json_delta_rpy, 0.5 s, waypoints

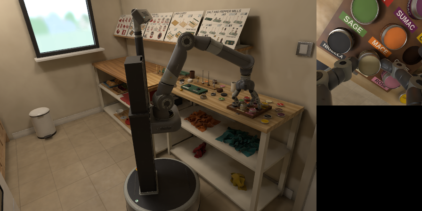R 594 -7 55, 3 0 -100, 93 -36 3, 37, tips 0 -31 175, 30 95 176, 0 29 177, -30 94 176. Base. Camera 3 -1243 675, 2 91 -42, 100 -5 -8

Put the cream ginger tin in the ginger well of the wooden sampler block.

{"arm": {"position": {"x": -1.0, "y": -3.6, "z": -11.4}, "rotation": {"roll": 5.9, "pitch": -2.1, "yaw": -0.1}, "grip": 0.14, "thumb": {"thumb_x": 0.0, "thumb_y": 19.0, "thumb_z": -6.0}, "index": {"index_x": 0.0, "index_y": -0.4, "index_z": 0.2}, "middle": {"middle_x": 0.0, "middle_y": -30.0, "middle_z": -11.0}, "ring": {"ring_x": 0.0, "ring_y": 0.1, "ring_z": -0.1}}}
